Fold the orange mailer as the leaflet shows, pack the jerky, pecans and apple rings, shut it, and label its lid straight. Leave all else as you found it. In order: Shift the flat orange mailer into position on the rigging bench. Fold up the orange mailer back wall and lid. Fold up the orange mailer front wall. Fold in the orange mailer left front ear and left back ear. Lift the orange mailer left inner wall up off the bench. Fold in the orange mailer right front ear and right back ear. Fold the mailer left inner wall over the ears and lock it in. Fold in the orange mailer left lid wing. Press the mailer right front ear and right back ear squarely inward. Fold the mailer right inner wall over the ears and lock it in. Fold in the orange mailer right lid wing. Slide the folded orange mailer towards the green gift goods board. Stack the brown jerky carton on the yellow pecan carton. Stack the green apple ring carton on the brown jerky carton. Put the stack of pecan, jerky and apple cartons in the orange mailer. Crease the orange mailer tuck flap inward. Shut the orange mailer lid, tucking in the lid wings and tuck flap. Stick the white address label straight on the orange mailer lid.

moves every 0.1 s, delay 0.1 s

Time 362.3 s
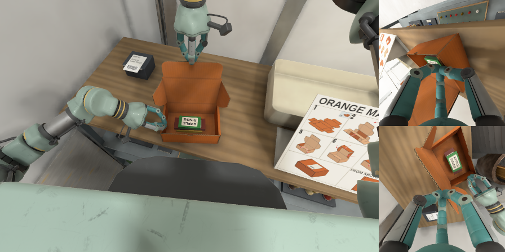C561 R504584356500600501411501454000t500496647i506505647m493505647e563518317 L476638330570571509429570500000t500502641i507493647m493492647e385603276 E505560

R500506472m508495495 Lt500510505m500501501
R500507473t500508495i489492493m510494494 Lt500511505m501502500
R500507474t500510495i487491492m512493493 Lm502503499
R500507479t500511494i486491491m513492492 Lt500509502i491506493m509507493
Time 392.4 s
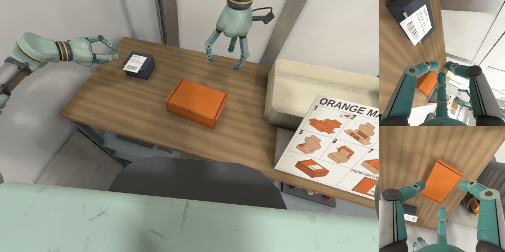C561 R532589363500600500457500409075t500454646i540523647m461523647e581517313 L429606392569542559489426566017t500517646i514491647m485491646e378583287 E505560

L494505504520507502500
L495505504520508502500
L495505505520508502500
L495504506520508502500
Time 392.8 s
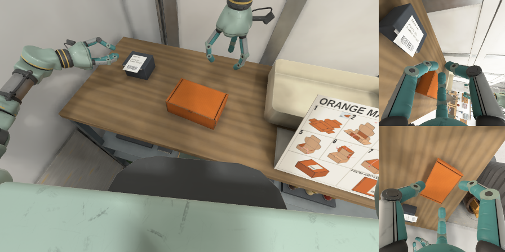C561 R532589363500600500458500409075t500454646i540523647m461523647e581517313 L427608394573530561496413548017t500517646i514491647m485491646e381589287 E505560

L494505506520508502500
L494505505520508503500
L495504505519507502500
L497501503513504502500
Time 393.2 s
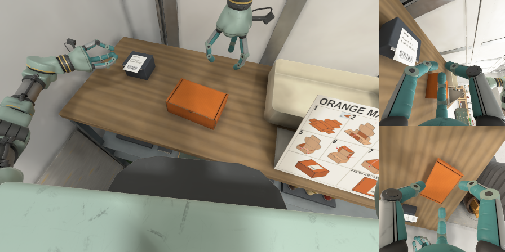C561 R532589363500600500457500409075t500454646i540523647m461523647e581517313 L424611397579516559502403525017t500517646i514491647m485491646e388593292 E505560

L500499500
L501497498502500501500
hold
hold
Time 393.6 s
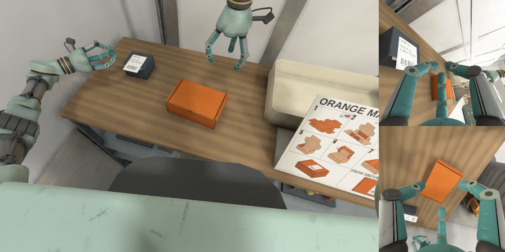C561 R532589363500600500458500409075t500454646i540523647m461523647e581517313 L423611398581511558504401513017t500517646i514491647m485491646e392594295 E505560

hold
hold
R502499499 L502498498
L503498498
R502499498
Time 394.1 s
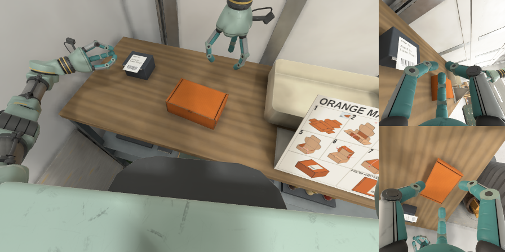C561 R532589363500600500458500409075t500454646i540523647m461523647e581517313 L423611398581511558504401513017t500517646i514491647m485491646e392594295 E505560

hold
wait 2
R501501499 L502500498
R501506499e495507502 L502505498e505506505
R501514498e495515502 L502513498e505514505
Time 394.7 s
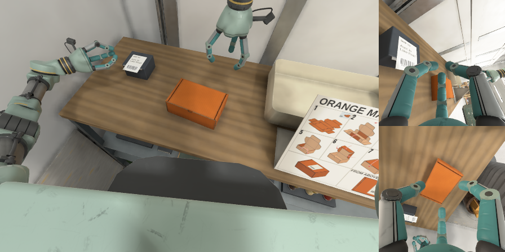C561 R532589363500600500458500409075t500454646i540523647m461523647e582517313 L424612398581511558504401513017t500517646i514491647m485491646e392594295 E505560

R501522498e496523502 L501521498e505521506
R501527498e497528502 L501526498e505523506
R501525499e497527502 L501524499e504522506
R501522499e497526502 L501521498e503522505
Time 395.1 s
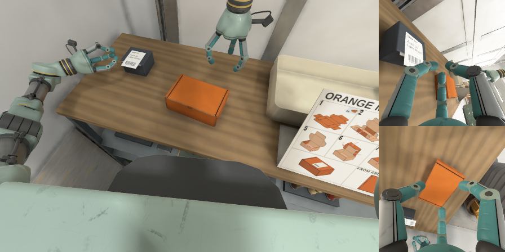C561 R532591363500600500458500409075t500454646i540523647m461523647e581517313 L424613398581511558504401513017t500517646i514491647m485491646e393594295 E505560

R501519498e497524501 L501518498e502521504
R501519498e497524501 L501518497e502521504
R501520498e497524501 L501519498e503520505
R502520499e497525502 L501519498e503520505
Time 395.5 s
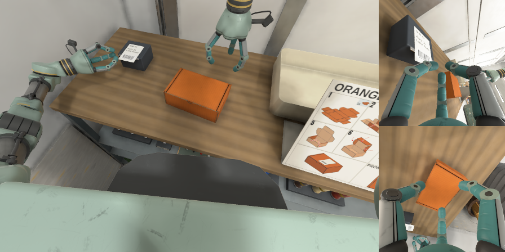C561 R532591363500600500458500409075t500454646i540523647m461523647e581518313 L424613398581511558504401513017t500517646i514491647m485491646e393595296 E505560

R501520499e497524502 L502519499e503520505
R501520498e497524501 L502519498e503521505
R501520498e496524501 L501519498e503521504
R501517498e496523501 L501517498e502521504
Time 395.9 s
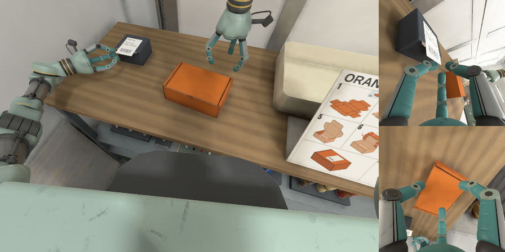C561 R532591363500600500458500409075t500454646i540523647m461523647e581517313 L424613398581511558504401513017t500517646i514491647m485491646e393594296 E505560

R501511499e496518500 L501511498e500517503
hold
R501500498
hold
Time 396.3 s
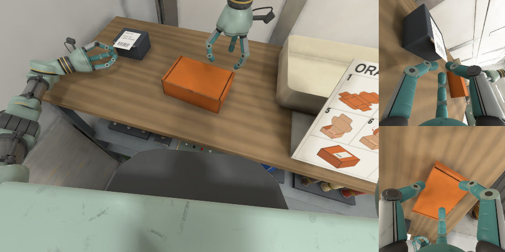C561 R532588363500600500458500409075t500454646i540523647m461523647e581516313 L423611398581511558504401513017t500517646i514491647m485491646e392594295 E505560

hold
hold
hold
R501499499t500506500i494497500m506497500 L505500502
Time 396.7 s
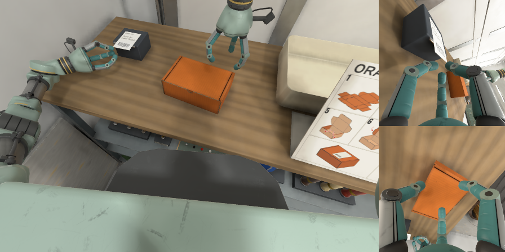C561 R532589363500600500457500409075t500454646i540523647m461523647e581517313 L423611398581511558504401513017t500517646i514491647m485491646e392594295 E505560

Rt500512500i490494500m510494500 L509500506
Rt500512500i490494500m510494500 L512501509
Rt500504500i496498500m503498500 L511500510
Rt500508498i489494497m511494497 L510500508
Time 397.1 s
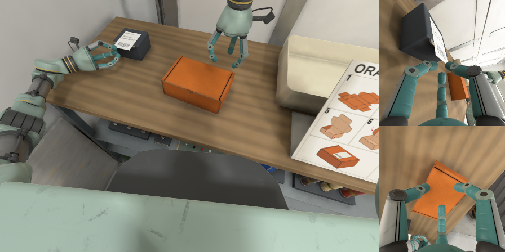C561 R532589363500600500458500409054t500466646i531518647m469518647e581517313 L426612401581511558504401513017t500517646i514491647m485491646e394594298 E505560

Rt500503500i497498500m503498500 L508499506
Rt500506499i492495498m508495498 L506499505
Rt500517494i480488491m520488491 L506499504
Rt500502500i496498499m504498499 L506498504
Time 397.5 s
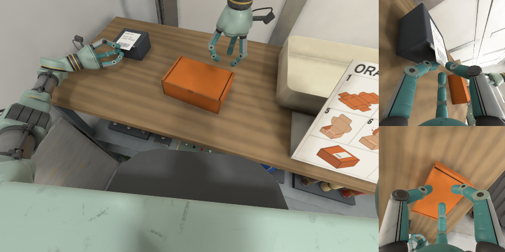C561 R532589363500600500457500409039t500472645i524514645m477513645e581517313 L429613404581511558504401513017t500517646i514491647m485491646e398593302 E505560

Rt500495502i506504503m493504503 L506498503
L504498502
Rm493504503 L503498500
hold
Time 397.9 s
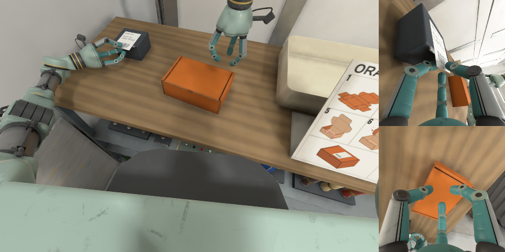C561 R532589363500600500458500409042t500471646i525515646m475514646e581516313 L430613406581511558504401513017t500517646i514491647m485491646e400592304 E505560

hold
L502498498t500496500i496502500m503502500
L503498499t500495500i496503500m504503500
Lt500495500i496503500
L503498500t500501500i495503500m504503500
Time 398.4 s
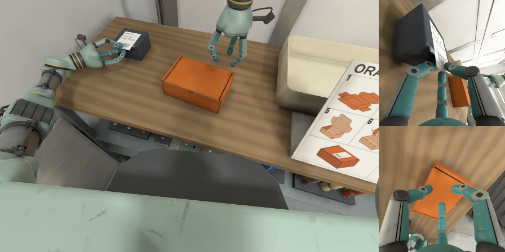C561 R532589363500600500458500409043t500470646i525515647m474515647e581517313 L430612406581511558504401513011t500513647i511493647m488493647e400592304 E505560

L503498500t500501500i495503500m504502500
L504498500i495503500m504502500
Li495503500m505502500
Lm505503500
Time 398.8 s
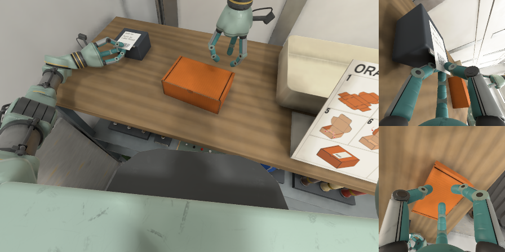C561 R532589363500600500457500409043t500470646i525515647m474515647e581517313 L431613407581511558504401513004t500514647i507496647m492496647e401592305 E505560

Lt500497499i496502498m503502498
Lt500491497i490505494m509505494
L501498498t500487494i484508489m515508490
Lt500486493i482509487m517509488
L501496497
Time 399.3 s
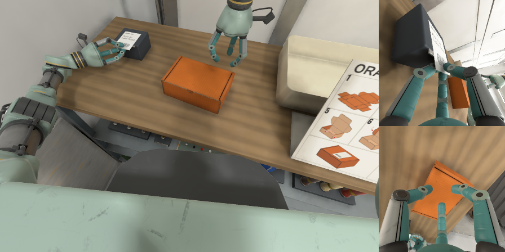C561 R532589363500600500458500409043t500470646i525515647m474515647e581517313 L431612407581511558504401513000t500511646i505499647m494498646e401591305 E505560

L500494496
L499490496i483508488
L499487495499500500500
L498480493497500501500
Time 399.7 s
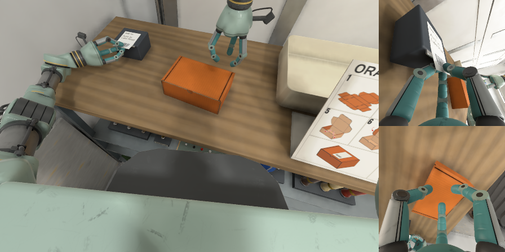C561 R532589363500600500458500409043t500470646i525515647m474515647e581516313 L431611406581511558504401514000t500511646i504499646m494498646e400591304 E505560

L498476493496500501500
L498473493495500502500
L500473494495500502500
L505475490495501502500
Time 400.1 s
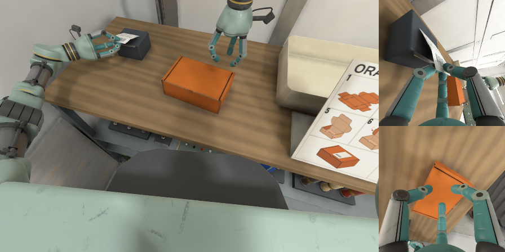C561 R532589363500600500458500409043t500470646i525515647m474515647e581516313 L430603405581516557506402519000t500511646i504499646m494498646e395589302 E505560

L513480485496502501500
L525485477497503501500
L534489471497503501500
L539491467498503501500
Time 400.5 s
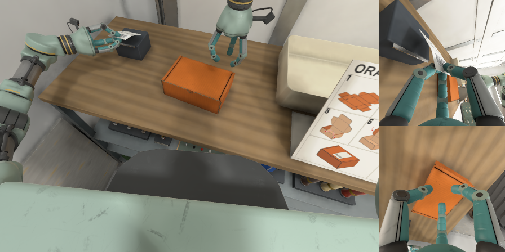C561 R532589363500600500458500409043t500470646i525515647m474515647e581517313 L437596398582521554509403524000t500511646i504499646m494498646e387588295 E505560

L540493467498503500500
L540493467498504500500
L540493468498504501500
L540492468498504501500
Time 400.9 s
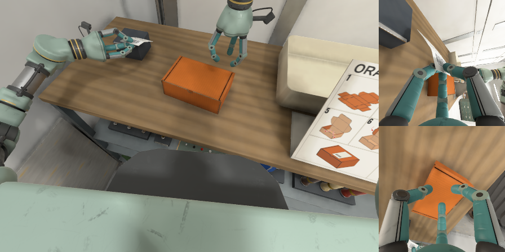C561 R532589363500600500457500409043t500470646i525515647m474515647e581517313 L450594387584523550510404527000t500511646i504499646m494498646e384589290 E505560

L540493467497504501500
L540492467498504501500
L540493467498504501500
L540494469498503501500
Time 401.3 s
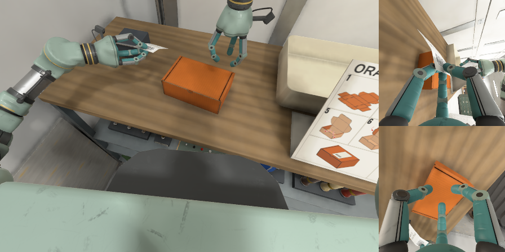C561 R532589363500600500458500409043t500470646i525515647m474515647e581517313 L465592375585525545513405529000t500511646i504499646m494498646e381588287 E505560

L539495471498503500500
L538497474498503500500
L537499477498502501500
L537502480498501501500
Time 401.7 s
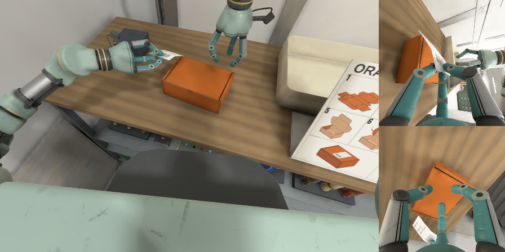C561 R532589363500600500458500409043t500470646i525515647m474515647e581517313 L479591365587527542514406531000t500511646i504499646m494498646e382588288 E505560

L536504482497501501500
L536504483497500501500
L535504484
L536505483498500501500
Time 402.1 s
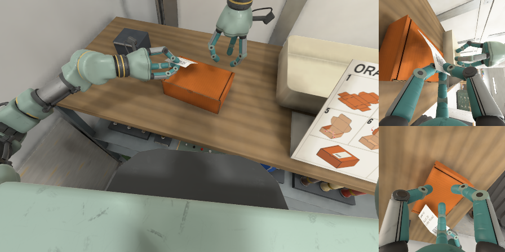C561 R532589363500600500458500409043t500470646i525515647m474515647e581517313 L492593359587530540516407534000t500511646i504499646m494498646e386590293 E505560

L536506483498500501500
L536506483498500501500
L533505485
L522502490499500501500
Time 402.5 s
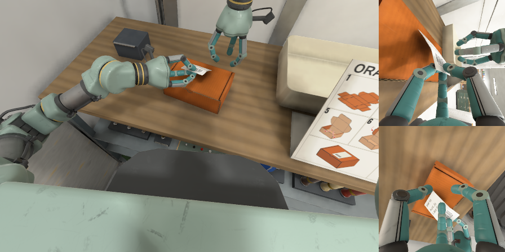C561 R532589363500600500458500409043t500470646i525515647m474515647e581517313 L505596353586531539517408536000t500511646i504499646m494498646e394596297 E505560

L510500495
hold
hold
hold
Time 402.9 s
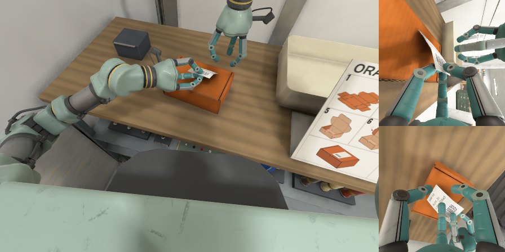C561 R532589363500600500458500409043t500470646i525515647m474515647e581517313 L509597352586532539517409537000t500511646i504499646m494498646e399599298 E505560

hold
hold
L500499499
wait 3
L504500504
L506501508500499500500
L506503507
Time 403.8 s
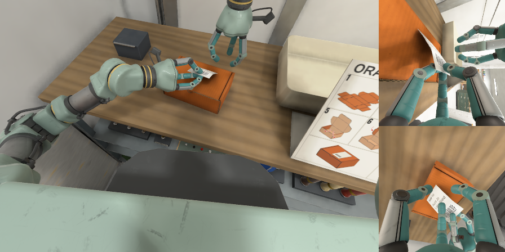C561 R532589363500600500458500409043t500470646i525515647m474515647e581517313 L510597353586532539517409537000t500511646i504499646m494498646e400599299 E505560

L504505503
L501507498
L500508496
L498509495
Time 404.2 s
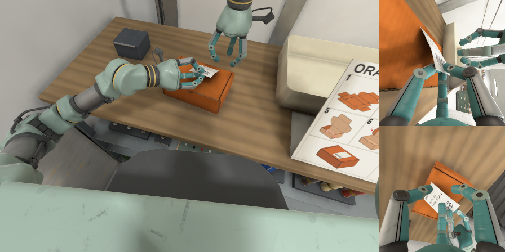C561 R532589363500600500458500409043t500470646i525515647m474515647e581517313 L511599354586532540517409537000t500511646i504499646m494498646e401600299 E505560

L499509495
L499506496
hold
hold
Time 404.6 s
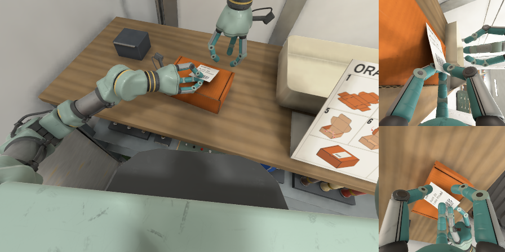C561 R532589363500600500458500409043t500470646i525515647m474515647e581517313 L510603353586532540517409537000t500511646i504499646m494498646e400602297 E505560

L501499498
hold
R499500500
R492506509
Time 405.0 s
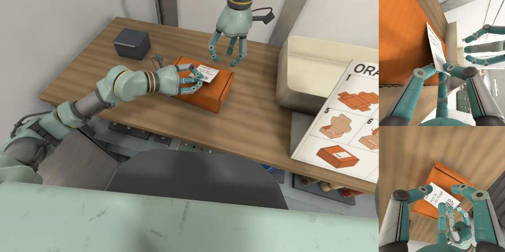C561 R532589363500600500457500409043t500470646i525515647m474515647e581517313 L510603353586532540517409537000t500511646i504499646m494498646e400602296 E505560

R484513518500501500500
R479518525
R478519525
R482519520
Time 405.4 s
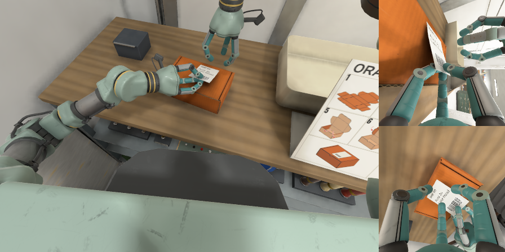C561 R527593369500600500457500410043t500470646i525515647m474515647e573521317 L510603353586532540517409537000t500511646i504499646m494498646e400602297 E505560

R488518512
R495518505
R500519501
R501517499
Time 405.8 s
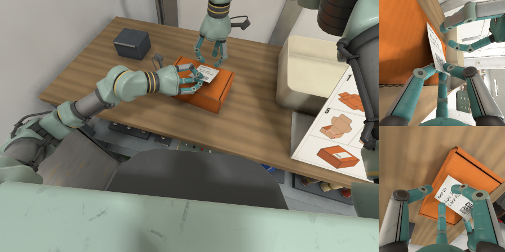C561 R522601375500600500457500410043t500470646i525515647m474515647e564528320 L510603353586532540517409537000t500511646i504499646m494498646e400602296 E505560

R501514498
R501509498
R501507498
R501506499
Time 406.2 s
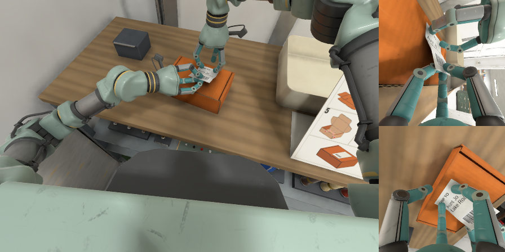C561 R522607376500600500457500410043t500470646i525515647m474515647e564532320 L510603353586532540517409537000t500511646i504499646m494498646e400602296 E505560

R501507499
hold
Ri500500501
R501507498500500499500m499500500
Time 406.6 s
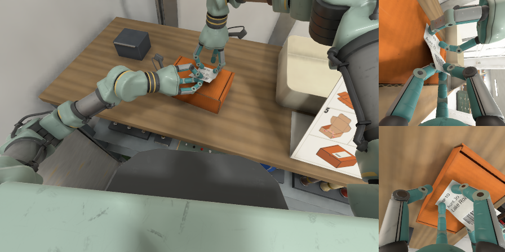C561 R522607376499600500457500410043t500470646i526515646m475515646e564533321 L510603353586532540517409537000t500510646i505499646m494499646e400602297 E505560

hold
Rm498501501
R502506499 Lt500491496i487506492m513506493
Lt500497499i495502498m504502498
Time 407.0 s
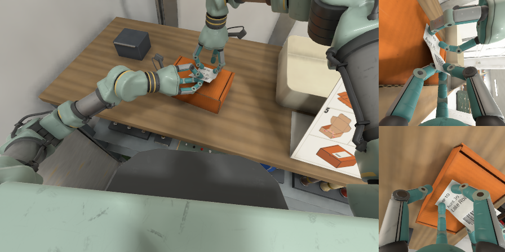C561 R521607376500600500457500410043t500470646i526514646m475514646e563533321 L510603353586532540517409537000t500510646i505499646m494499646e400602297 E505560

Ri500501502m498501502 L501499499t500501500i501500500m499500500
L501500499t500502500i502499500m498499500
L500501498t500503499i503498499m498499499
L499500496t500503499m498499499
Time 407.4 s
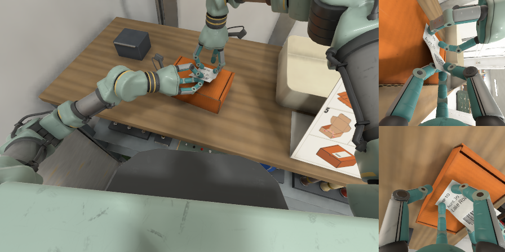C561 R522607376500600500457500410043t500470646i526515646m475515646e563533321 L510603353586532540517409537002t500512647i506498647m492497647e400602297 E505560

L497499494i503499500
Rm498501502 L496499493t500499500i502500500
L495498492t500497500
Ri501500501 L495498491m499500500
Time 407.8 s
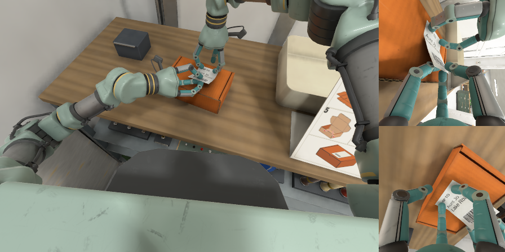C561 R521607376500600500457500410043t500470646i525515646m474515646e563533321 L509603352586532540517409537008t500515646i511495648m490496646e399603296 E505560

Ri502500501 L494497491t500499500i496502497
L492496492i493503496
Ri502499501m497501501 L488495494i492503495
L478492501i500499499m499498501
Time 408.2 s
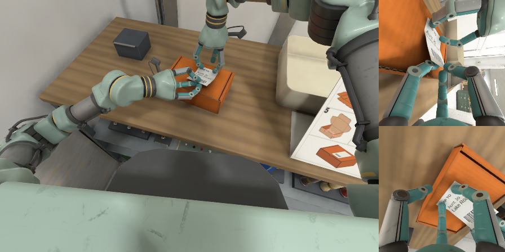C561 R521607376500600500457500410043t500470646i525516647m475515647e563533321 L507603349586532540517409537008t500512646i511496647m490496646e397603294 E505560

L470489508t500501501i503497501
Rm496502502 L464486513m499498501
L462486514i502498501m499498500
Ri503500502 L462486514t500501500
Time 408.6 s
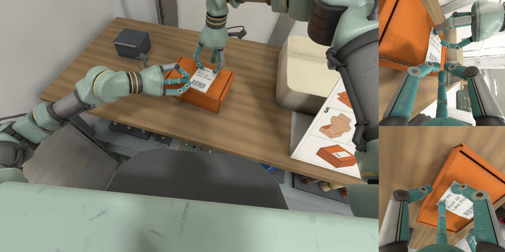C561 R522607376500600500456500410043t500470646i525515646m475514646e564533321 L497600351586532540517409537009t500513646i511494646m489494647e389596291 E505560

L462486513
L463486513
Rm495503502 L463486513
L463486513
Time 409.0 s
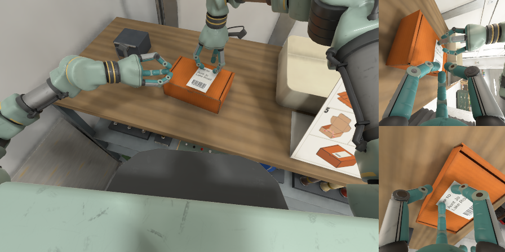C561 R522607376500600500456500410043t500470646i525515647m475514647e564533321 L483595356586532540517409537011t500514646i512494646m488493646e380586287 E505560

L465487512
Ri504499502 L477491507
L490495503
hold
